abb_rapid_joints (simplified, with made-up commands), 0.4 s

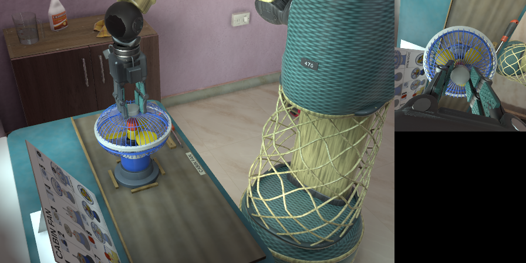R joints 147 4 7 96 -9 -52 119, 778 -196 246, -1 -1 -100, -94 33 1, 37. Torso joints 556. Camera 1384 551 864, -61 -53 -59, -66 75 2
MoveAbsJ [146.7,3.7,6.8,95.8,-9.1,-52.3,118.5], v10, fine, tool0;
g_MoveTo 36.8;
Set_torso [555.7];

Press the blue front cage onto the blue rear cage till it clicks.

MoveAbsJ [145.6,2.7,6.4,95.7,-9.2,-51.4,118.8], v40, fine, tool0;
g_MoveTo 1.1;
